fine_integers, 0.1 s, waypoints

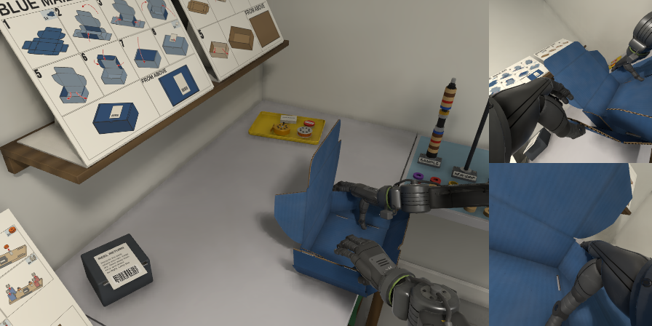R 491 -162 788, 47 10 -88, 87 -26 43, 81, tips 13 -32 89, 18 101 97, 4 100 99, -10 101 95, -24 98 78. L 356 132 910, 53 -32 -79, -67 41 -61, 50, tips 12 -8 104, 18 -71 105, 4 -71 105, -11 -71 102, -23 -73 92. Base. Camera 214 721 1507, 48 -69 -54, -82 -57 0
49080,-16248,78763,22436,17611,6490,8060,1302,-3183,8880,1788,10076,9744,354,10035,9898,-1046,10096,9549,-2354,9774,7813,35602,13233,91012,-13189,23571,-8073,5013,1157,-808,10440,1788,-7064,10545,368,-7098,10516,-1064,-7136,10196,-2332,-7253,9175,0,0,0

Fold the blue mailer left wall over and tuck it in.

49254,-16342,78104,22216,17463,6555,7991,662,-3058,9026,1880,9599,9953,349,10017,9903,-1051,10085,9553,-2351,9785,7820,35675,12886,91170,-13153,23605,-8114,4832,1257,-1025,10441,1784,-7100,10545,366,-7102,10515,-1066,-7129,10194,-2353,-7290,9172,12,12,-5
